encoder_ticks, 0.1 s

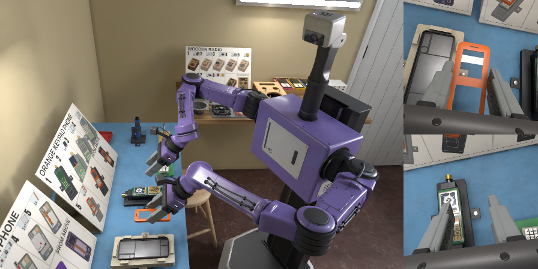R joints 100 55 81 121 21 104 59, 545 -227 117, 59 -25 -77, -39 -92 0, 48. L joints 94 23 84 94 38 69 41, 613 -31 108, 63 -27 -73, -39 -92 1, 47. Torso joints 657. Base. Camera 829 585 848, -43 -71 -56, -87 48 7
3181,2675,2964,3428,2292,3229,2718,48,3115,2307,3002,3123,2478,2834,2520,47,657,0,0,2048

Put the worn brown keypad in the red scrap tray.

3157,2586,2962,3394,2262,3250,2764,48,3116,2324,3003,3130,2484,2831,2510,38,656,0,0,2048
